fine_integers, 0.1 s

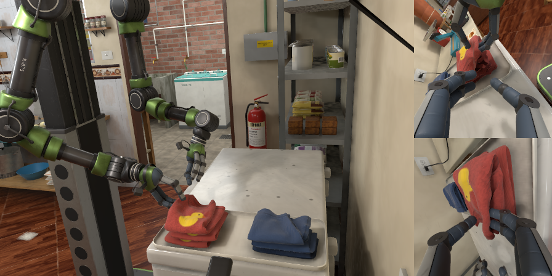R 385 -173 96, 77 1 -64, -64 17 -75, 21, tips 0 -20 145, 12 18 146, -12 18 147. L 387 -44 110, 15 -82 -56, -71 31 -64, 25, tips 0 22 145, 12 -20 147, -12 -20 146. Base. Camera 808 -1018 598, -32 90 -30, 95 31 -9
38494,-17341,9584,-15367,18108,-7033,2109,0,-2008,14540,1152,1783,14638,-1152,1838,14651,38693,-4358,11014,10933,-23393,13275,2467,0,2161,14528,1152,-2003,14667,-1151,-2029,14640,0,0,0

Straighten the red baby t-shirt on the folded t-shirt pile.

37893,-17456,9932,-15361,18111,-7029,2678,0,-2213,14524,1151,2213,14623,-1151,2221,14644,38686,-4357,11015,10933,-23389,13278,2504,0,2157,14524,1151,-1991,14672,-1151,-2076,14666,-6,-13,0
